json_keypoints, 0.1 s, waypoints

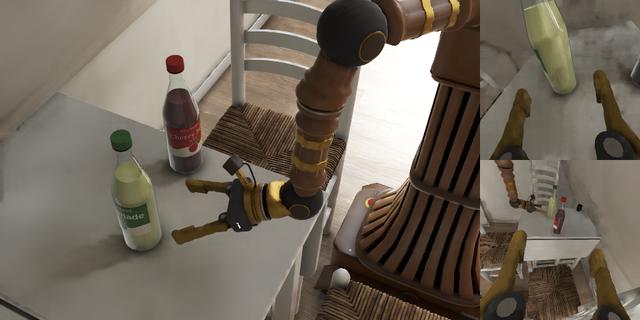R 417 29 1144, 22 92 -33, 96 -26 -7, 100. L 424 642 872, 89 31 -32, 33 -94 0, 100. Camera 49 1150 1684, 32 -60 -74, -89 -46 -1
{"right": {"points": [390.6, -81.0, 1183.7, 359.2, 44.4, 1148.0, 474.9, 13.6, 1139.6]}, "left": {"points": [317.1, 604.6, 910.8, 444.2, 585.2, 872.2, 404.7, 698.5, 872.0]}}

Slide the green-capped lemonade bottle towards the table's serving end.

{"right": {"points": [390.9, -80.9, 1183.3, 359.8, 44.5, 1147.3, 475.3, 13.4, 1138.8]}, "left": {"points": [387.7, 633.2, 891.1, 514.5, 612.4, 852.2, 476.1, 726.2, 851.8]}}
